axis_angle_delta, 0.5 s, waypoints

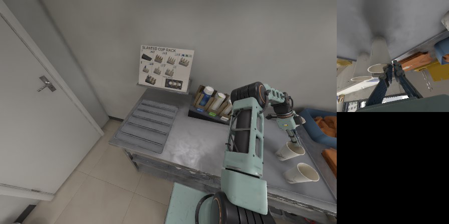R 501 -442 989, -34 -63 -69, 88 -48 0, 6. Base. Head 17 47. Camera -4 158 1570, 65 20 -73, 29 -96 0

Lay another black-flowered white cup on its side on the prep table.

position: -0.4 2.1 1.9; rotation: 0.90 -0.42 0.13 6.5; gripper: 0.0
base: 0.0 0.0 0.0
